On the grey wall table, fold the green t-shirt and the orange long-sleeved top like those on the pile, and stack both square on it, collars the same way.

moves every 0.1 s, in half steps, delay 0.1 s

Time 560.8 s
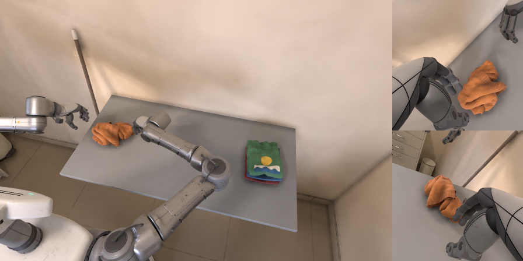C552 R431745433482598506425482564043t514522634i525580635m507580635r489581632e520703349 L363723434500600500453500412043t514479634i525420635m507420635r489419631e268667378

R498482498521494513500e501578480
R504486498518498509500e501564480
R506490498512500507500e499544486
R504492498506500504500e498522494
Re498512498
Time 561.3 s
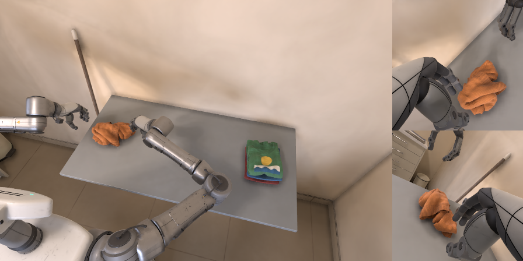C552 R430741434473594520425466557043t514522634i525580635m507580635r489581632e520716344 L363723434500600500453500412043t514479634i525420635m507420635r489419631e268667378

L500498498
hold
hold
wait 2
R502500498
R504500498
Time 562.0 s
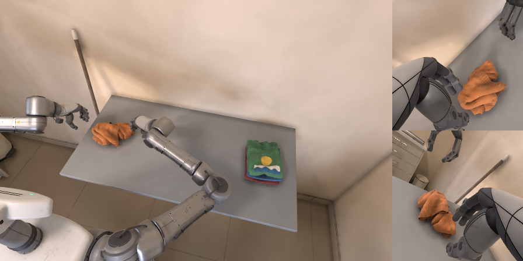C552 R430741434473594520425466557043t514522634i525580635m507580635r489581632e520717344 L363723434500600500453500412043t514479634i525420635m507420635r489419631e268667378

hold
hold
R502498498t500499500m500501500 L504500498500498500500
R510498497502500500500t500498500i500501500r500501500 L516512499502488500500t500498500r500501500
R518500495i500502500m500502500r500502500 L530526502502478498500t500493499i500503500m500501500r500502500
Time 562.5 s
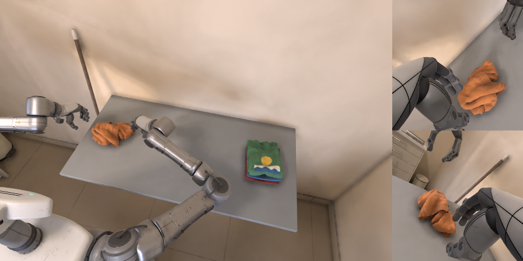C552 R431741434473594520425466557043t514521634i525580635m507581635r489581632e520717344 L364724434500600500454500411043t514479634i525420635m507420635r489419631e268667378

R524502495502500502500t500498500i500503500m500502500r500502500 L540534502502474498500t500498500i500502500m500502500
R526502496 L540534504502474500500t500494499i500503500r500503500e549520547
R526502496502500502500t500497500i500502500m500502500r500502500 L540534502504474500500t500501500i500501500m500501500r500501500
R522500493502500502500t500498500 L540534502504472500500t500500501i500502500m500503500r500502500
R522500493502500502500t499497500i500502500m500503500r500503500 L538534502504472498500t500497500i500502500m500502500
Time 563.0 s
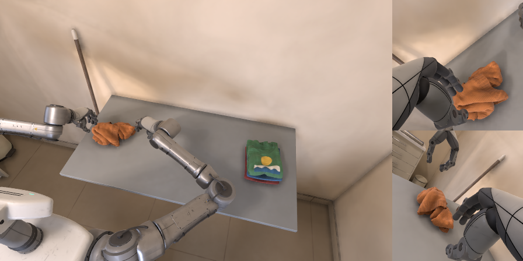C552 R437742433471593522426464556049t513518634i525583635m507583635r489584632e523717340 L374733436501600502476502403035t515474633i525423635m507421635r489422631e278672388

R524500495502500502500i500502500 L538534504502472500500t500501500i500501500m500501500
R522504497 L536536502502474500500t500499500r500501500
R518506497502500502500 L534536500504474500500t500495499i500503500m500502500r500502500
R516504495 L532536498506474500500t500500501i500501500m500501500r500501500
R516502495502500502500 L532536498504474500500t500499500r500502500e562526530
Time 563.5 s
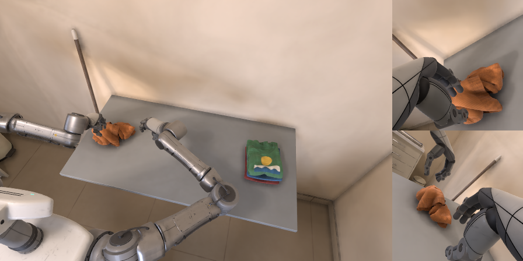C552 R443743433469592524426461556053t513516634i525585635m507586635r489586631e527717336 L384743437500600505503505400029t515471634i525426635m506424635r489424631e296682401

R518504495 L532536500504474500500t500494499i500504500m500502500
R518506497502500502500 L532536500504476500500t500499500i500501500m500501500
R516504497 L532538500504474502500t500499500m500500501
R514504497502500502500 L528538500504476502500t499504500m500501500
R512504495 L518540499502486500500t500502500
